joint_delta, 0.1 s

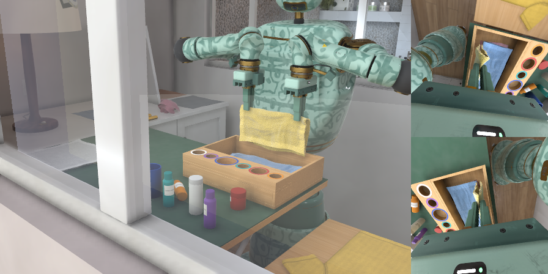R joints 96 11 -81 106 136 -123 48, 371 13 200, -1 0 -100, -100 -1 1, 6. L joints 89 51 -71 128 142 -130 33, 369 201 198, -1 -1 -100, 100 0 -1, 5. Torso joints 348. Base. Camera 1479 827 517, -71 -64 -30, -67 74 1

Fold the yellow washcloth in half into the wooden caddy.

R484500493511479508504501 L477505501513474509498499 B500500500
